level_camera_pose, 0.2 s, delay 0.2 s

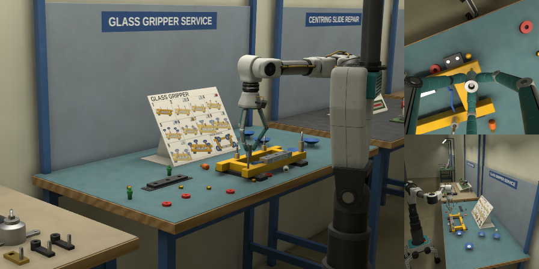R 176 495 2085, 0 100 0, -100 0 1, 17, tips 0 -15 199, 13 7 199, -13 8 199. Base. Camera 618, 0 21 98, 100 -2 0
R544624771500600500400500501017t500500500i500500500m500500500 B500500500

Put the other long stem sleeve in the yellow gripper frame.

R544635771500600500400500502003t500502499i496498499m504497499
